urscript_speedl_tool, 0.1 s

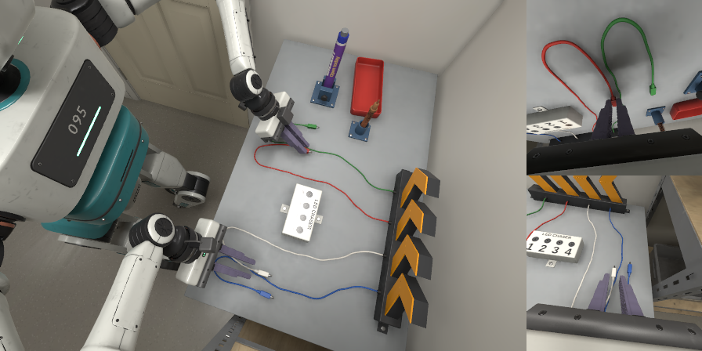R -48 689 26, 61 77 -20, -31 0 -95, 22. L 108 717 365, 60 77 -23, 38 -1 93, 11. Camera 749, -1 93 36, 100 1 0

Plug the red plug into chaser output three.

speedl(in_tool([0.000, 0.000, 0.000, 0.00, 0.00, 0.00]), a=5) # right
rq_move(210) # right
speedl(in_tool([-0.105, -0.055, -0.110, 0.01, -0.01, 1.09]), a=5) # left
rq_move(254) # left
